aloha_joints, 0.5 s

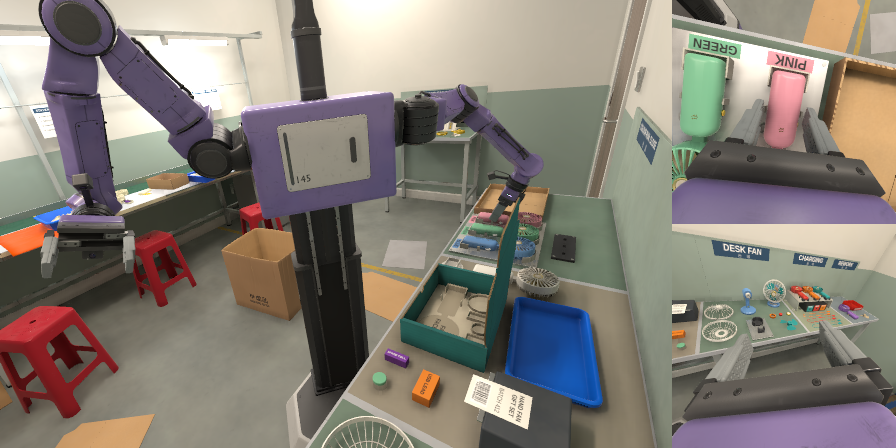R joints 161 21 -76 142 -128 111 136, 309 -438 342, 94 27 -21, 33 -88 34, 94. L joints 82 132 45 72 -53 -78 -1, -127 664 40, -30 -27 -92, -68 73 0, 56. Torso joints 839. Base. Camera 840 -127 574, -90 16 -41, 23 97 -11
[1.432, 2.301, 0.784, 1.254, -0.932, -1.364, -0.026, 0.59, 2.815, 0.371, -1.323, 2.484, -2.240, 1.942, 2.366, 1.00, 0.839, 0.000, 0.000, 0.000]

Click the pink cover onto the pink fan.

[1.298, 2.374, 0.938, 1.360, -0.899, -1.442, 0.009, 0.59, 2.815, 0.373, -1.323, 2.482, -2.240, 1.942, 2.366, 1.00, 0.839, 0.000, 0.000, 0.000]
